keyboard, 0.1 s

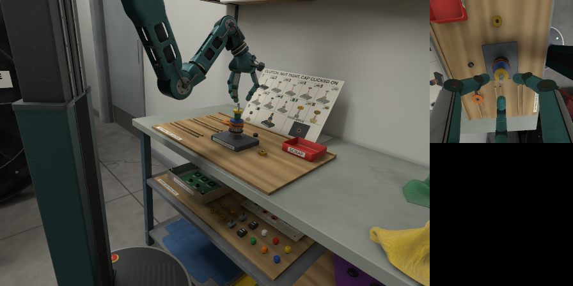R 105 200 942, 0 100 0, -99 0 -10, 50, tips 0 -33 153, 29 17 153, -29 17 153. Base. Camera 398, 2 38 92, 100 -6 0

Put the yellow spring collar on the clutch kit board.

> d1 f3 w1 x1
